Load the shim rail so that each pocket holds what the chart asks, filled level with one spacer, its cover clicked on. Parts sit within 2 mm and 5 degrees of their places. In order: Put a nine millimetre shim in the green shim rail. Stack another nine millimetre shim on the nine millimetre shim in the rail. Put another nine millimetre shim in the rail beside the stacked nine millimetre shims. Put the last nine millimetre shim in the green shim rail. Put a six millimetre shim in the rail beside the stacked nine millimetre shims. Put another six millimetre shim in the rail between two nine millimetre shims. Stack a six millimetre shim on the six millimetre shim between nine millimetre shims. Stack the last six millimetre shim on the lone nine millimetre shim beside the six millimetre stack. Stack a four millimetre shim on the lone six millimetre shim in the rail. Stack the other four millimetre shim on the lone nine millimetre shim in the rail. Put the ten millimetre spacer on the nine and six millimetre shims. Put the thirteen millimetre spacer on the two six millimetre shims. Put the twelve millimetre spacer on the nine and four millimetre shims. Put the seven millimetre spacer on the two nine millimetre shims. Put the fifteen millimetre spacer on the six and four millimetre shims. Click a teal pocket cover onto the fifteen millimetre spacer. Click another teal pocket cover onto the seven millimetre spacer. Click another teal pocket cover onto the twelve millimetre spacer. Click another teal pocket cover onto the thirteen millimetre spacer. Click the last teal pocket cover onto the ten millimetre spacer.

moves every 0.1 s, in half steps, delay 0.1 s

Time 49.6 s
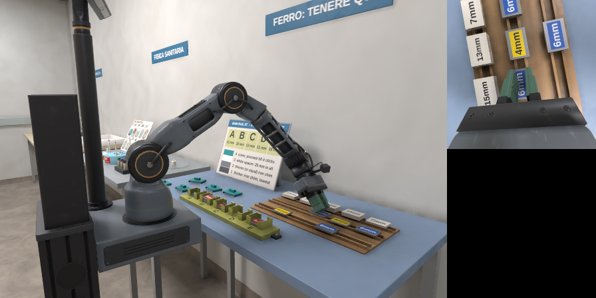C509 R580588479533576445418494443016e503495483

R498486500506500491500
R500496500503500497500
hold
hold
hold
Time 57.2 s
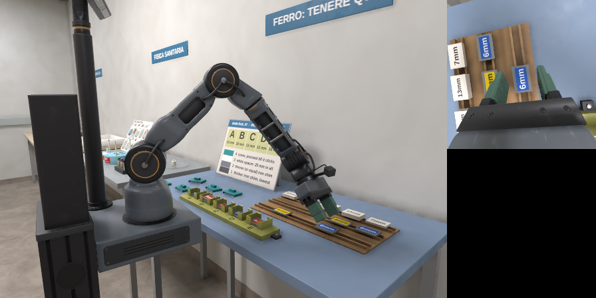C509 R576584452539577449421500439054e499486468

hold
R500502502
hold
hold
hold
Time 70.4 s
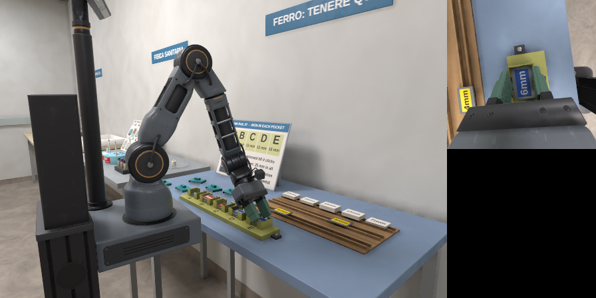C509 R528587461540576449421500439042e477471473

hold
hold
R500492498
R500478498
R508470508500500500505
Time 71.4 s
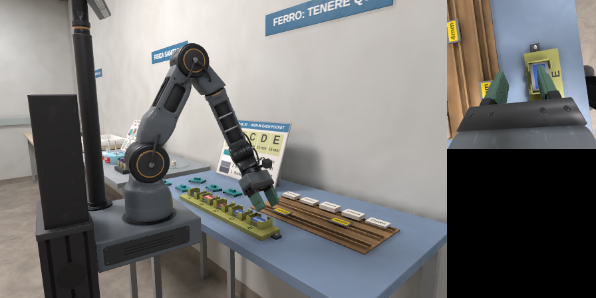C509 R538580472539577449420500439054e478473478

R561512567
R548520552
R531524534
R515522516
R505516505
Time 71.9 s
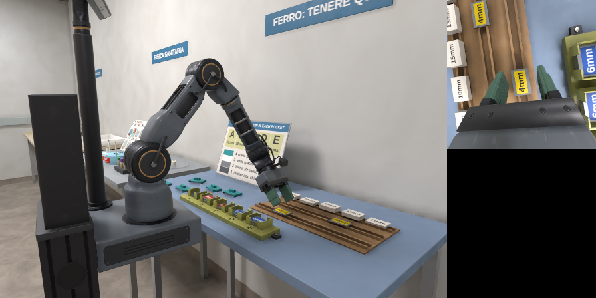C509 R550585486538577449420499440054e487481485

hold
hold
hold
hold
hold
R500510500
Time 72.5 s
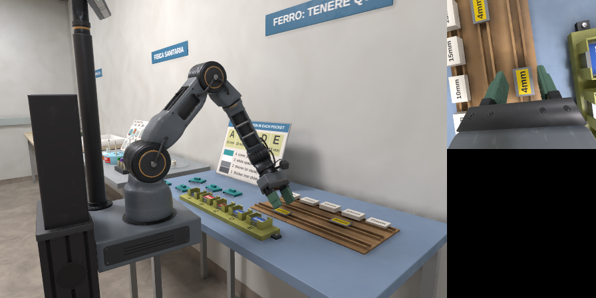C509 R551586486539577449420500439054e487481486

R500520500500500500492
R500522500
R500516500
R500508500
hold
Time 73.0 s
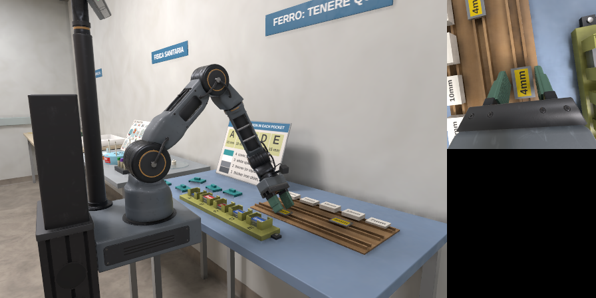C509 R551590486539577449420500439046e489483487

hold
R500500500500500500482
hold
hold
hold
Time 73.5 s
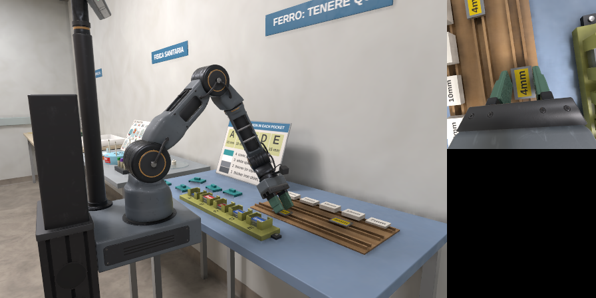C509 R551590486539577449420500439039e489483487

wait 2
R498484500
R491466504
R467452519
R441450536
R419466547
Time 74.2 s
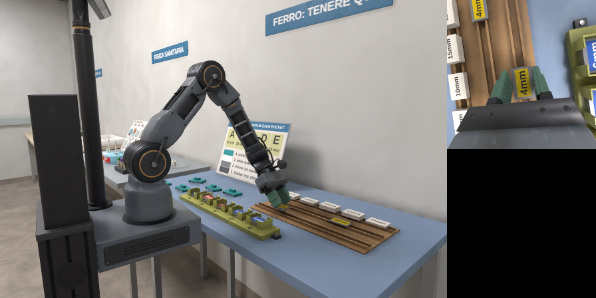C509 R546583489539577449421500439039e481477486

R408484553
R403496556500500500500
R401500555
R401502555
R403500556
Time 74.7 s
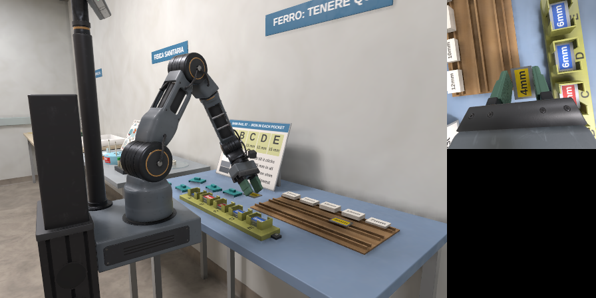C509 R521580503540576449421501439039e468473491

R401500555
R401502555
R403502556
R403502556
R406502554
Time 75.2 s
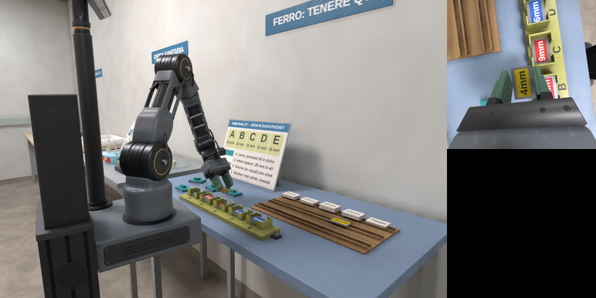C509 R495580518540576449421501439039e457473498

R412502552
R427504543
R441508532
R462510522
R478510514
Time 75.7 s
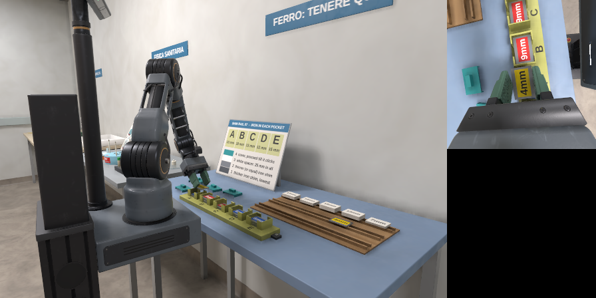C509 R476581529540576449421500439039e449476504

R490506506
hold
hold
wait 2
R500506498
R500512498
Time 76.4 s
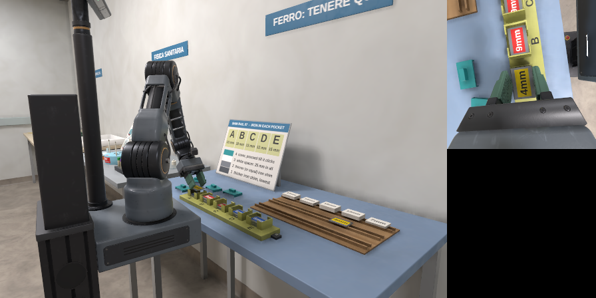C509 R474582530539577449421500439039e448477505

R500516500
R500518500
R500518500
R500514500
hold
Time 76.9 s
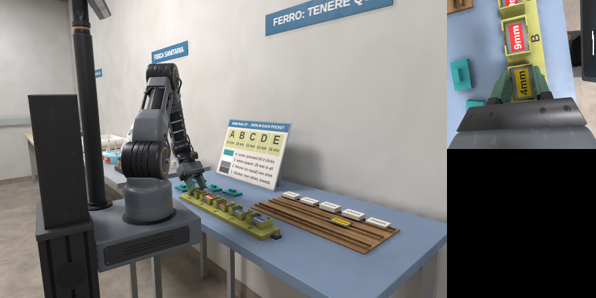C509 R474586530539577449421500439039e449479508

R500502500
hold
hold
R500500500500500500510
hold
hold
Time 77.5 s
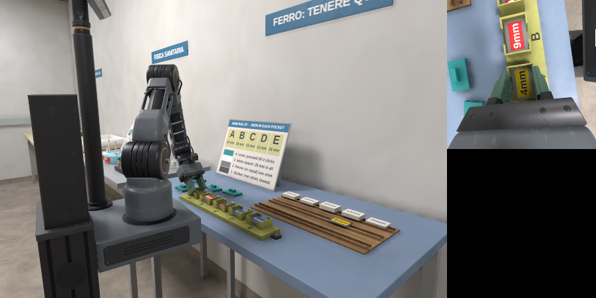C509 R474587530539577449421500439043e449479508

hold
R500496500
R500482500
R505470497
R528468484
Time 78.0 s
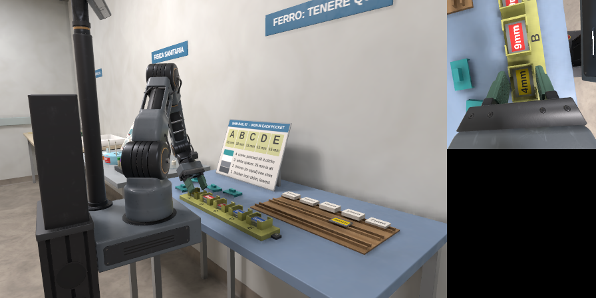C509 R474584530539577449421500439049e449478506

R557474468500500500505
R580486455
R592494447
R597498444
R599498443
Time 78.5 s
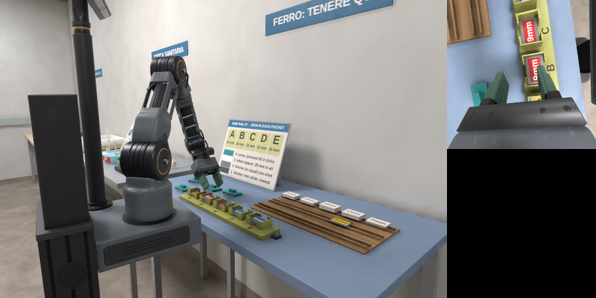C509 R495580518539577449421500439054e458474498

R599500443
R599500445
R599500443
R601500443
R601500443
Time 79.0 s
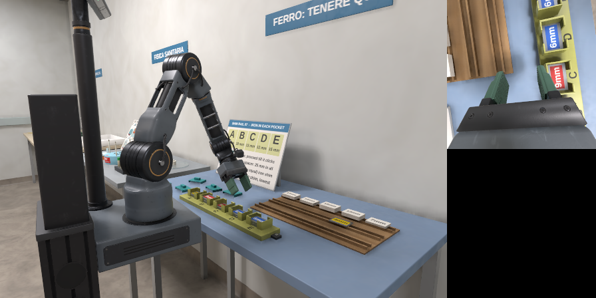C509 R521580503539577449420500439054e470474491

R599500445
R599500445
R599500445
R599500445
R601500443
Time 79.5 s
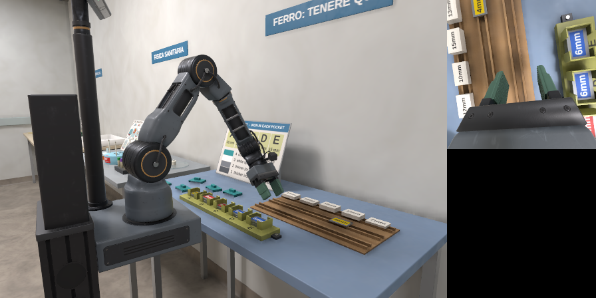C509 R547580489539577449420500439054e482477484

R601500443
R601500445
R599500445
R599500443
R596502446
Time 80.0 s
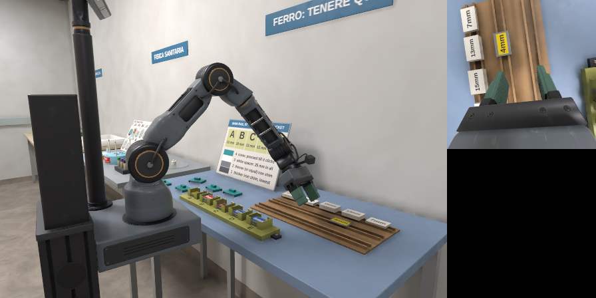C509 R574580473539577449420500439054e496485478

R589506451
R575514460
R557520468
R535520481
R516518493
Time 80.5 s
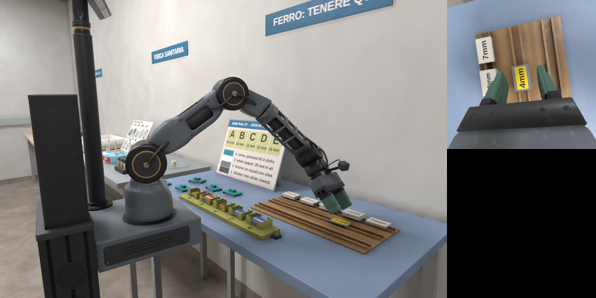C509 R591583463539577449420500440054e505495473

R506512499
hold
hold
hold
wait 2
R500514502
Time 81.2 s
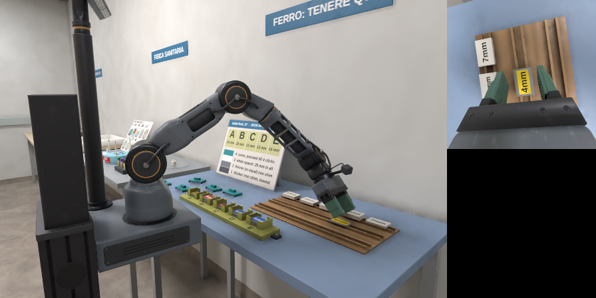C509 R592585463539577449421500439054e506496473

R500528502500500500492
R500528502
R500518500
hold
R500504500
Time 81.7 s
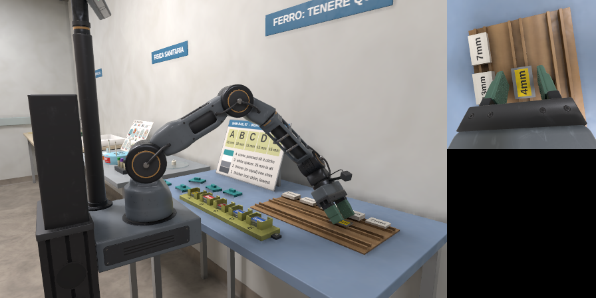C509 R592590463539577449421500439046e508499474

hold
R500500500500500500482
hold
hold
hold
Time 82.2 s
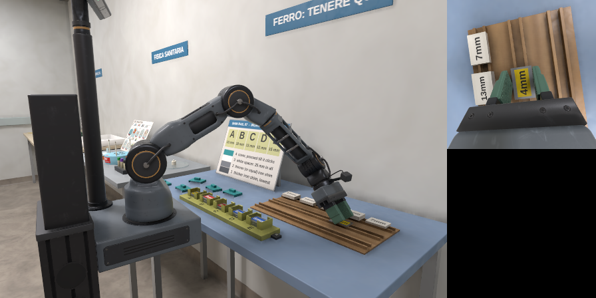C509 R592590463539577449421500439039e508499474

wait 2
R498484502
R491468504
R466454513
R437452523
R415464530
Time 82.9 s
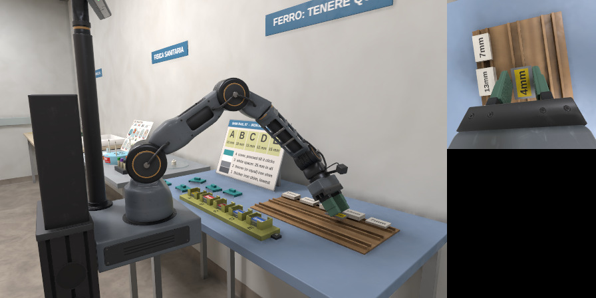C509 R585582466540577449421500439039e502491475

R404482533
R399496536
R397500536
R395500536
R395500536
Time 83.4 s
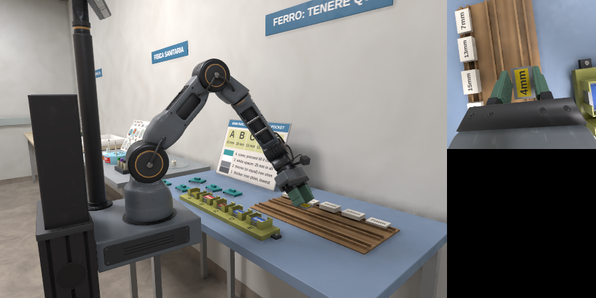C509 R558580475540576449421501439039e487478478

R397500538
R397502538
R397502536
R397502536
R397500536
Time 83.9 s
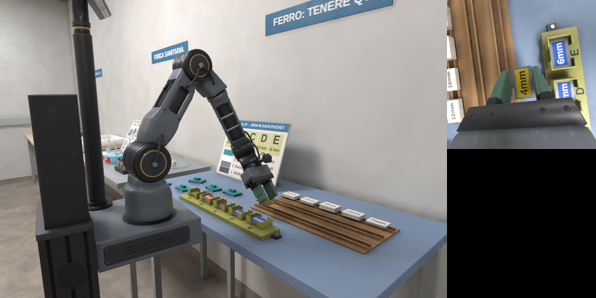C509 R531580485540576449421501439039e474472482

R397500536
R400502535
R409504530
R424506526
R442506520
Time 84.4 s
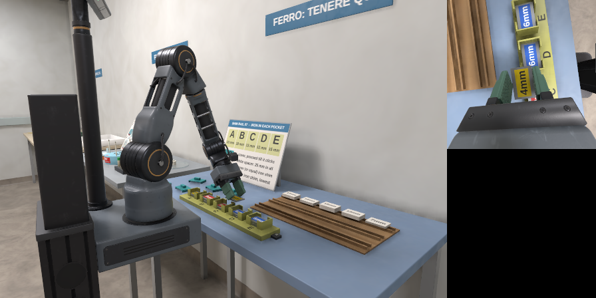C509 R506580494540576449421501439039e462469485

R462508514
R478510507
R491508504
hold
hold
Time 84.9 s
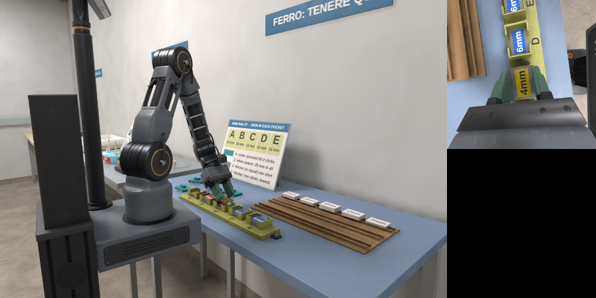C509 R501582496539577449421500439039e461469488

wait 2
R498504500
R498510500
R500516500
R500518500
R500518500
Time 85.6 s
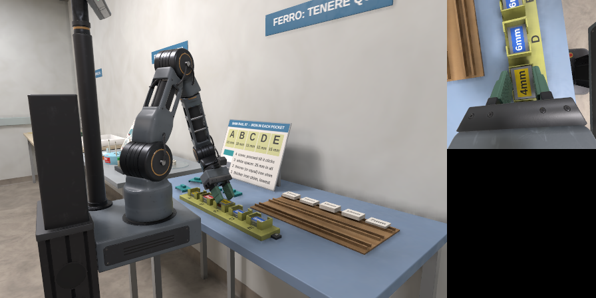C509 R501585496539576449421500439039e462471490

R500514500
R500508500
hold
hold
hold
R500500500500500500510
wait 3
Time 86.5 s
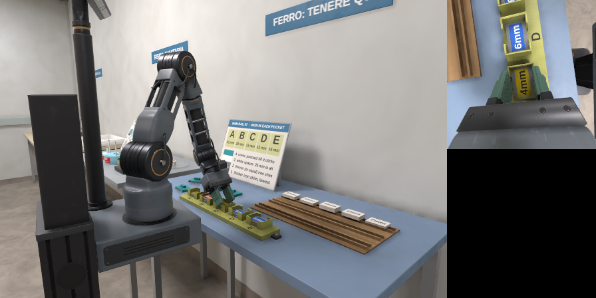C509 R501587496539577449421500439039e463472492

hold
hold
R500492500
R500478500
R512470501
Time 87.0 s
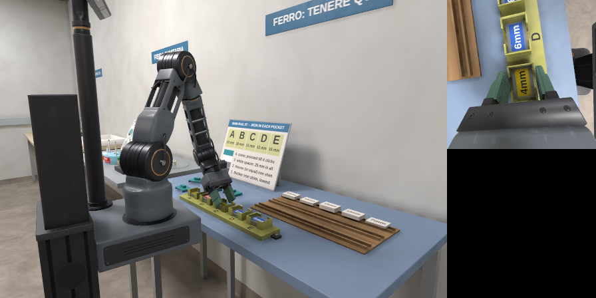C509 R501586496539577449421500439049e462471490

R536470506
R565478511500500500505
R589488514
R603496515
R609500515
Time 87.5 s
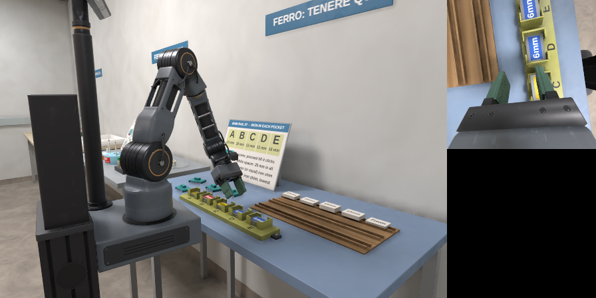C509 R516580498539577449421500439049e468472488

R609500515
R607500516
R607500516
R607500516
R609500517
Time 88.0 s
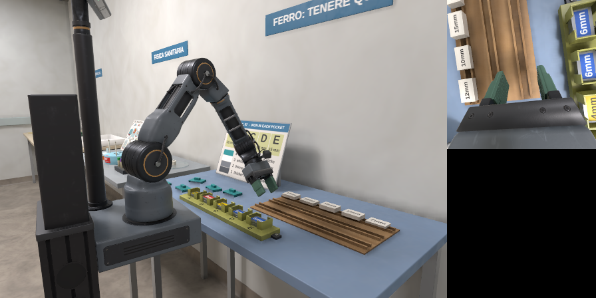C509 R544580502539577449420500439054e483481491

R609502517
R605504516
R599506516
R585510513
R569516512
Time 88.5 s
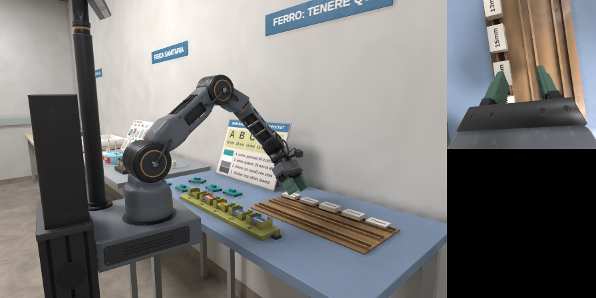C509 R572581507539577449420500439054e497495494

R548520507
R523520505
R510514502
hold
R500502500
